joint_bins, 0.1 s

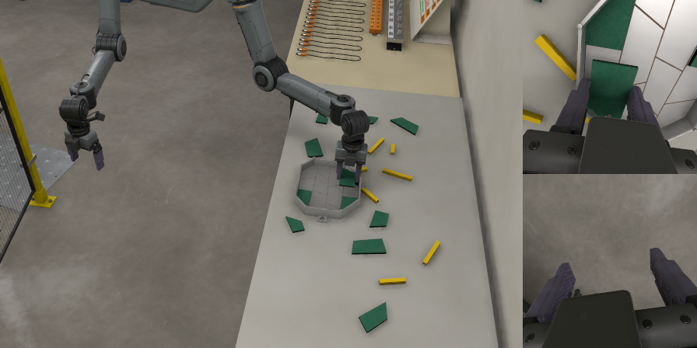R joints 13 -4 -17 79 -1 -92 18, 491 -101 59, 0 0 -100, 0 -100 0, 94. L joints 6 17 75 74 -29 -93 -33, 203 709 70, 0 0 -100, 23 -97 0, 47. Torso joints 602. Base. Camera 1589 1041 1301, -68 -31 -66, -42 91 1

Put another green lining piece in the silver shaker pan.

128 128 128 128 128 128 128 255 127 128 127 126 128 130 128 101 128 128 128 128
